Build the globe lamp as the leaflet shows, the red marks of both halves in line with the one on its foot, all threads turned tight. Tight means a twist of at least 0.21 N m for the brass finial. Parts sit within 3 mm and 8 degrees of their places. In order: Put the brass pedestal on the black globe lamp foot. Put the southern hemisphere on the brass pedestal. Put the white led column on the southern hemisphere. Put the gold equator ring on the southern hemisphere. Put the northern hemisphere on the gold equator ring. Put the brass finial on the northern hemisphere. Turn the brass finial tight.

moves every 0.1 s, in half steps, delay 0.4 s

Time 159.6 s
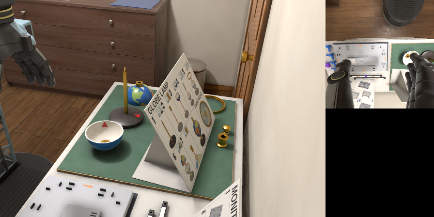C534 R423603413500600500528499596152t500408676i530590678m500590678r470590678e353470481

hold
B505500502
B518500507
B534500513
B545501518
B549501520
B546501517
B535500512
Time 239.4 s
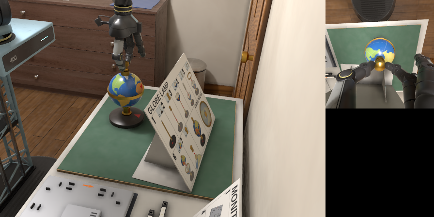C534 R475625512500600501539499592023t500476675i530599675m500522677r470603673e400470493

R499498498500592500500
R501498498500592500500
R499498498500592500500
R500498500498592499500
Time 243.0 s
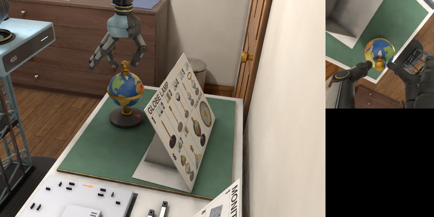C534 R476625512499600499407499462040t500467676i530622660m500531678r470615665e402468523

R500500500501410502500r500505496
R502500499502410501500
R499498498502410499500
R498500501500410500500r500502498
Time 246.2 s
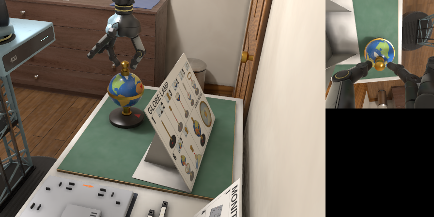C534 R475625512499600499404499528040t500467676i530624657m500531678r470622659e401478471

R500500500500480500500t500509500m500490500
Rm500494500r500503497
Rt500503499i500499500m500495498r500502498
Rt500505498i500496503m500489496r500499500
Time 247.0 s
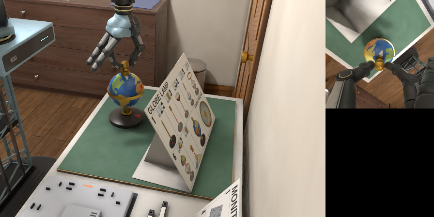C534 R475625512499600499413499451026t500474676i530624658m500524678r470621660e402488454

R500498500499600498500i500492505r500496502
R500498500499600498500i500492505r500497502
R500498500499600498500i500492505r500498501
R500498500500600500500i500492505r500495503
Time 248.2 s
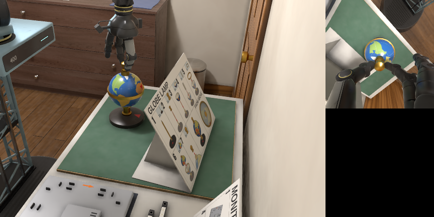C534 R475625512499600500461500592024t500475675i530597675m500522677r470603673e400473483

R500498500500596500500r500497501
R500498500500594500500
R498498501499594498500r500497501
R498498501499594498500r500497501
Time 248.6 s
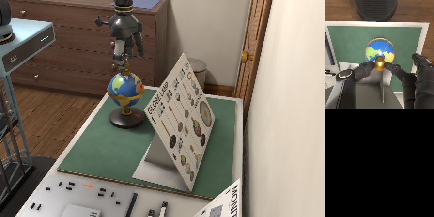C534 R475625512499600500534500594024t500475675i530595676m500522678r470600674e400470492

R500498500500594500500
R500498500500592500500
R498498501498590501500
R498498501498590501500
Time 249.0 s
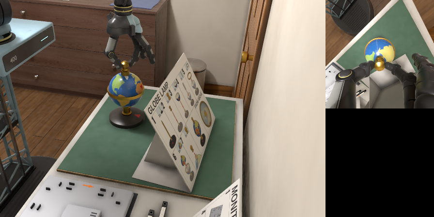C534 R475625512500600501587500549024t500475675i530595676m500522678r470597675e400469499

R500498500499590498500
R498498501499590498500
R499498502500590500500
R501498502500590500500
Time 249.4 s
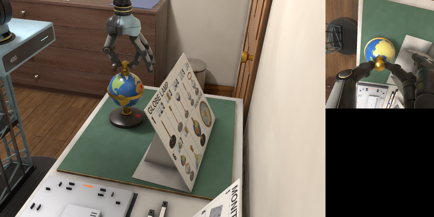C534 R475625512500600500598500482024t500475675i530595676m500522678r470595676e400468505

R501498502499590498500
R501498502499590498500
R500498500500592500500e500500515
R500498500500592500500
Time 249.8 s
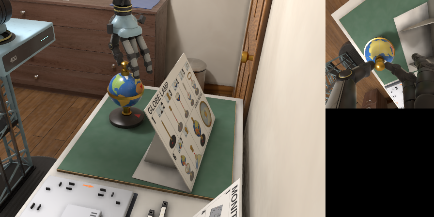C534 R475626512500600500565500424024t500475675i530595676m500522678r470595676e401468510

R501498502498590501500
R501498502498590501500
R501498502499590498500
R500498500499590498500
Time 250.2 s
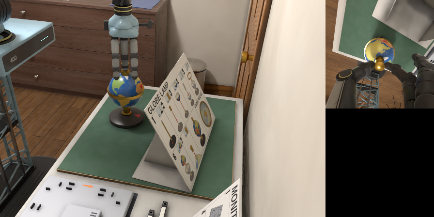C534 R475626512500600500503500400024t500475675i530595676m500522678r470595676e401467514

R500498500500590500500
R501498502500590500500
R501498502500590500500
R501498502500580500500t500506498m500490497
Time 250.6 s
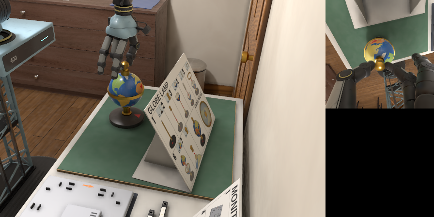C534 R475626512499600499440499420024t500476675i530595676m500522678r470595676e401467519

R500498500498550501500t500501500m500498500
R500498500498522501500t500499500m500501500
R498498501500506500500
R498500501t500499499m500500499
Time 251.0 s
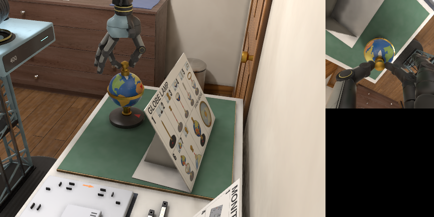C534 R475626512499600500403499476024t500475675i530595676m500522678r470595676e402468523

Rt500499500m500500499
R500500500t500496500m500504500
Rt500493500i500514493m500506500r500514493
Ri500517491r500517491
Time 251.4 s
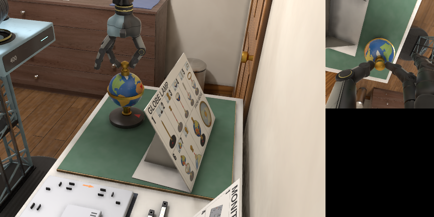C534 R475625512499600499400499500027t500474676i530595676m500524678r470595676e402468525

R500500500500494500500t500497500i500520487r500517490
R500500500500462500500i500515490r500516489
R500500500500428500500i500513490r500513490
R499500498500412500500r500509492
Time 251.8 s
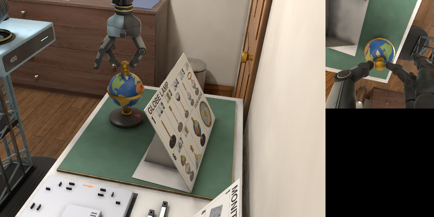C534 R475625512499600500400499500033t500471676i530598675m500527678r470598675e402468525

R500500500500408500500i500505496
R500500500500410500500r500505496
R500498500500410500500r500505496
R500498500502410501500
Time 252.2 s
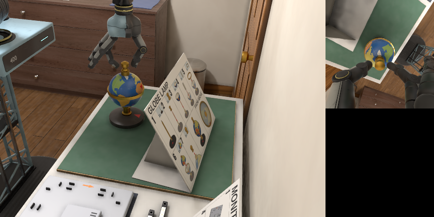C534 R475625512499600499404499473039t500467676i530620661m500530678r470621661e402468523

R500500500501410502500r500503497
R500500500500410500500
R498500501500408500500
R500500500502408499500
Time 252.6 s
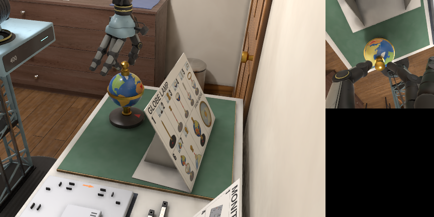C534 R475625512500600499443499418039t500467676i530625657m500530678r470622660e401467520

R500500500501410502500
R500500500501410502500
R500500500500410500500e498500471
R499500498500410500500
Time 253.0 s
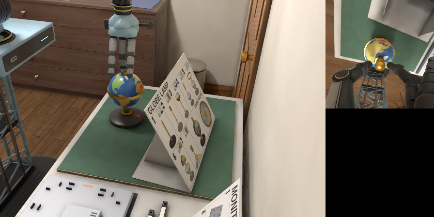C534 R475625512500600499507499400039t500467676i530625657m500530678r470624657e401467516

R499500498501410502500
R500500500501410502500
R500500500502410501500
R499500498502410501500
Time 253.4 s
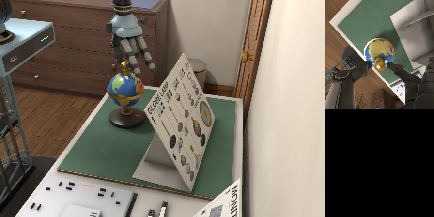C534 R475625512500600499569499427039t500467676i530625657m500530678r470624657e400467511

R499500498500410500500
R500500500500410500500
R500500500501408502500
R499500498501406502500
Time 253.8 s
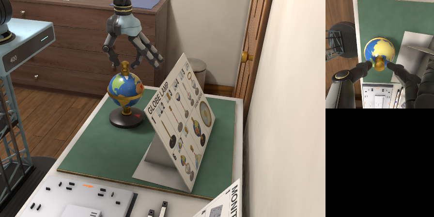C534 R475625512500600500599500487039t500467676i530625657m500530678r470625657e400468506

R499500498500406500500e499508463
R500500500500406500500
R500500500501406502500
R500500500501404502500
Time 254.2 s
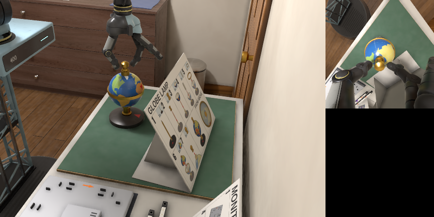C534 R475625512500600500585500552039t500467676i530625657m500530678r470625657e400469501

R500502500501404502500
R500502500500406500500
R502500499502406499500
R500500500501406502500
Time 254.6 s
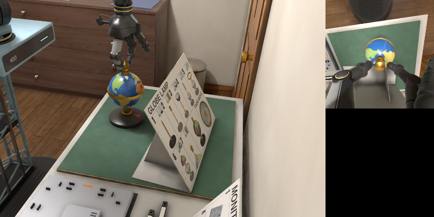C534 R475625512499600500530500595039t500467676i530625657m500530678r470625657e400470493

R499500498501406502500
R500502500501406502500e500522446
R498500501500406500500
R500500500500404500500
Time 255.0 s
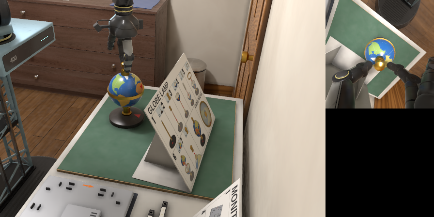C534 R475625512499600500460500592039t500467676i530625657m500530678r470625657e400473485

R501500502501404502500
R501502502501406502500
R500502500502406501500
R500500500502412499500t500501500m500499500
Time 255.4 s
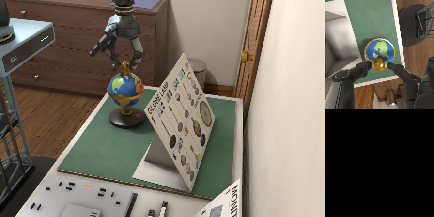C534 R475625512499600499410499543039t500467676i530625657m500530678r470625657e400477474

R499500498500440500500t500504500m500495500e503534449
R500500500500470500500t500508500m500492500e505528461
R500502500500490500500t500510500m500490500
Rt500501500m500497499
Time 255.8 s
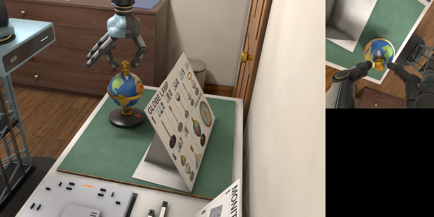C534 R475625512499600499404499473039t500467676i530625657m500530678r470625657e401484461

Rt500503499i500497502m500493498r500496504
Rt500507497i500494505m500487495r500493506
R500500500500508500500t500510496i500493506m500484494r500493506
R501498502500540500500t500509497i500492506r500492506
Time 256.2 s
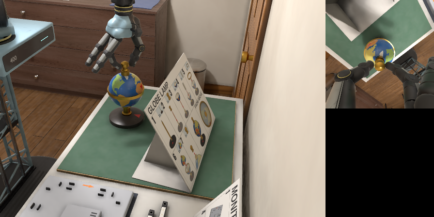C534 R475625512499600499416499446027t500474676i530625657m500524678r470625657e402489453

R501498502500576500500t500510497i500492506m500484495r500492506
R501498502499592498500i500492506r500492506
R500498500499596498500i500492505r500492505
R500498500500596500500i500492505r500492505
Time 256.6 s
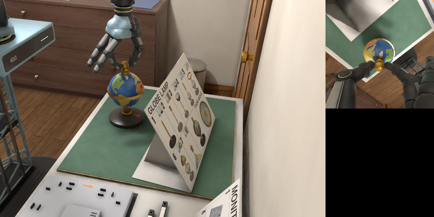C534 R475626512499600499415499447024t500475675i530620661m500522677r470619662e402489453

R500498500500596500500i500492505r500493504
R500498500499594498500i500492505r500493504
R500498500498594499500
R500498500500594500500r500495502
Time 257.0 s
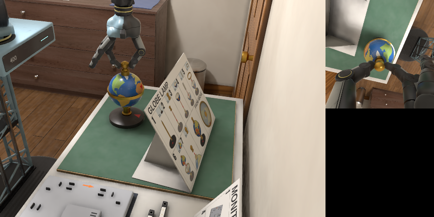C534 R475626512499600500400499507023t500475675i530610668m500522677r470610669e401481465

R502498499500596500500
R500498500499596498500r500496502
R500498500498594499500r500496502
R500498500498594501500
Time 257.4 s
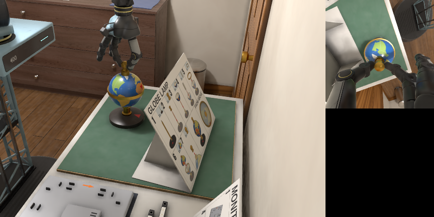C534 R475626512499600500429499571023t500475675i530601674m500521677r470601674e401475478

R500498500500594500500
R499498498499596498500
R499498498499596498500e497492530
R500498500500594500500
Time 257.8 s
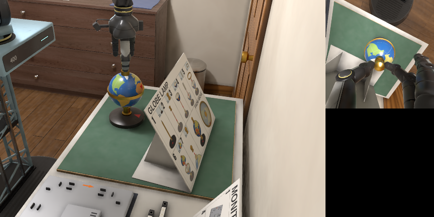C534 R475626512499600500493500600023t500475675i530599675m500521678r470597676e400472488

R500498500500594500500
R498498501498594501500
R498498501498592501500
R498498501500590500500
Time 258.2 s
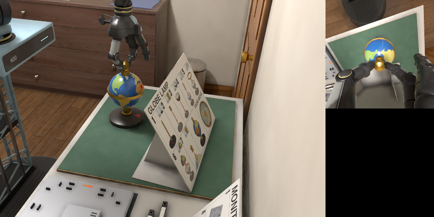C534 R475626512500600501561500580023t500475675i530599675m500521678r470595676e400470496

R498498501499590498500
R498498501498590499500
R498498501498590501500
R498498501500590500500
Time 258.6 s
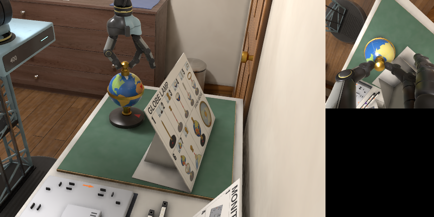C534 R475626512500600500598500522023t500475675i530599675m500521678r470595676e401469502

R498498501500590500500
R499498502500590500500
R501498502500590500500
R499498502499590498500
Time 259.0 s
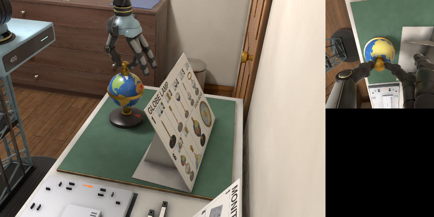C534 R475626512500600500590500456023t500475675i530599675m500522678r470595676e401468508

R499498502499590498500
R501498502500590500500e502500514
R501498502500592500500
R501498502500592500500
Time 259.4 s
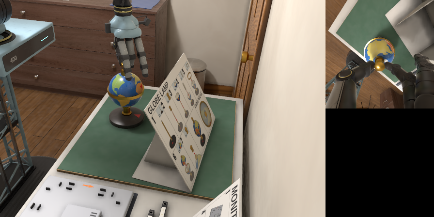C534 R475626512500600500542500409023t500475675i530599675m500522678r470595676e401468513

R501498502500590500500
R501498502500590500500
R501498502499590498500
R501498502499582498500t500507498m500488496
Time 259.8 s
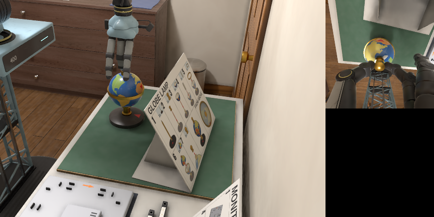C534 R475626512500600499475499403023t500475675i530599675m500522678r470595676e401468516

R501498502500556500500t500502499m500497499
R501498502500526500500t500499500m500501500
R501498502500508500500
Rt500499500
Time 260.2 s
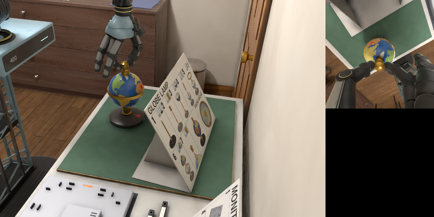C534 R475626512499600499420499440023t500475675i530599675m500522678r470595676e402468521

Rt500499500m500500499
Rt500496500m500503500
Rt500493500i500509494m500507500r500511494
Rt500495500i500514491r500517491
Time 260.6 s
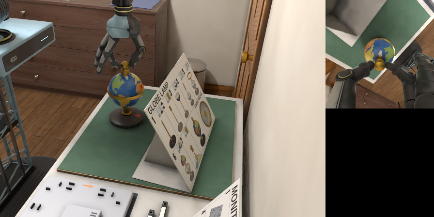C534 R475626512499600499407499464027t500474675i530599675m500524678r470595676e402468523

R499500498500494500500i500516490m500504500r500520488
R499500498500462500500i500516489m500501500r500516489
R500500500500428500500i500511491r500513490
R500500500500412500500i500507494r500509493
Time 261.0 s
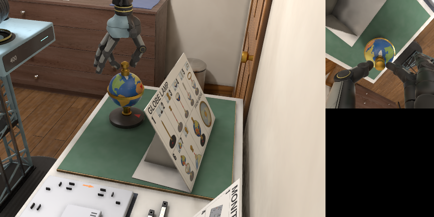C534 R475626512499600499407499464036t500470675i530603672m500529678r470600674e402468523

R500500500500408500500i500505496r500506495
R500500500501408502500t500499501
R499498498501408502500e496500472
R499498498500410500500t500499500r500502498
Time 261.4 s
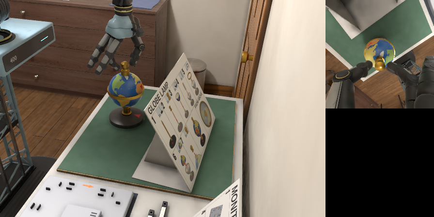C534 R475626512500600499425499433040t500468675i530620661m500531678r470621661e402468521

R498500499500410500500
R498500501501410502500
R500500500501410502500
R500500500502408501500
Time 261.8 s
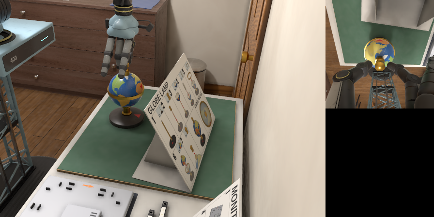C534 R475626512500600499485499401040t500467676i530624657m500531678r470623659e401468517

R499500498502408499500
R499500498500410500500
R500500500500410500500
R500500500501410502500
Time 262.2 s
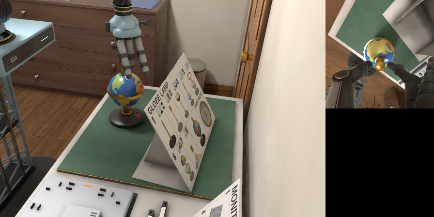C534 R475626512500600499551499414041t500467676i530625657m500531678r470623659e401468512

R499500498501410502500e501502468
R500500500501418502500t500502500m500497500r500502498
R500500500500448500500t500506500m500494500
R500500500500476500500t500509500m500491500
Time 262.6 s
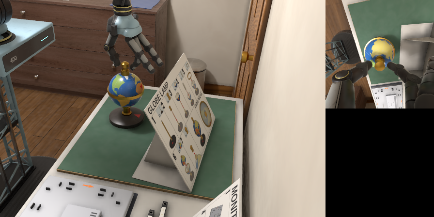C534 R475626512501600500594499465041t500467676i530625657m500531678r470623659e400468508

Rt500511500
Rt500505500m500494500
Rt500501500m500497499
Rt500508497i500497503m500484494r500500499
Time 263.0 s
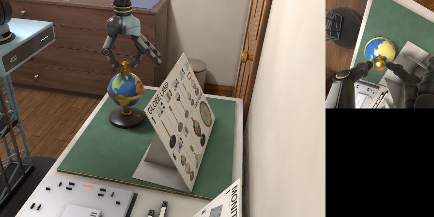C534 R475626512500600500599500514034t500470676i530625657m500527678r470622659e401468503

R500500500500510500500t500516493i500493506m500472488r500497503
R500500500500542500500t500521491i500493506m500467484r500493505
R500498500500574500500i500492506r500493505
R500498500499588498500t500521492i500492506m500467485r500492506
R500498500499588498500i500492506r500492505
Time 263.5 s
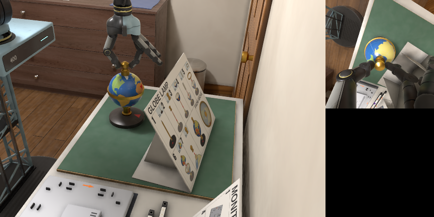C534 R475626512500600500599500516025t500475676i530624657m500523678r470621660e400468503

R500498500499588498500i500492505r500492505
R500498500500588500500i500492505r500494504
R500496500500588500500i500493504r500493504
R500498500500580500500i500492504
